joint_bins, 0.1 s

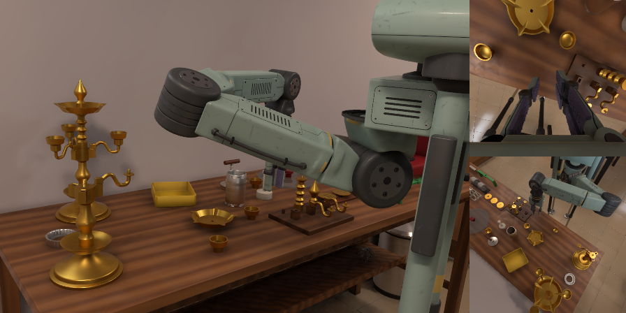R joints -43 107 72 136 68 88 -97, 505 -163 139, 5 -4 -100, 2 -100 4, 30. Torso joints 597. Base. Camera 42 813 467, 49 -84 -24, -85 -52 6

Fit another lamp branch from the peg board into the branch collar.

144 131 134 127 131 123 123 63 128 128 128 128
